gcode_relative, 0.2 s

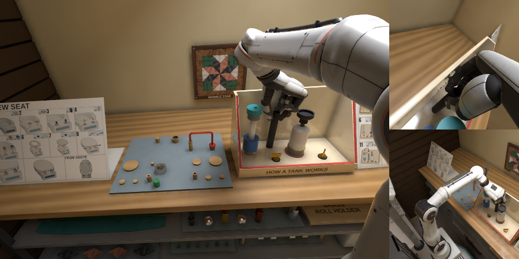R 600 -67 177, 11 -1 -99, 31 -95 5, 11, tips 22 50 175, 35 80 177, 6 85 177, -14 61 79, -31 60 72. Base. Camera -14 215 531, 84 1 -54, -2 -100 -5

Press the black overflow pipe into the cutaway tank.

G91 G1 X-1.0 Y0.4 Z1.2 A0.6 B0.5 C0.0 S0.0
